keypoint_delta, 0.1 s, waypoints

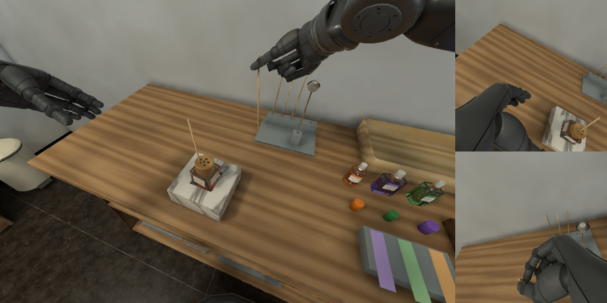R 77 150 404, -74 60 31, 55 27 79, 0, tips 18 26 125, 20 38 113, 5 34 93, -10 40 66, -21 40 59. L -265 189 282, 76 64 -7, 22 -36 -91, 96, tips 15 12 123, 21 -106 124, 4 -106 125, -13 -107 122, -28 -104 102. Base. Head -4 36. Camera 458, 1 72 69, 100 -1 0

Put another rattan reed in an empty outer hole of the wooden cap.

R439494463497506469492505472t500505499i499498498m500500500r500500500l500500500 L501500499500499502499499502 B500500500 E499499
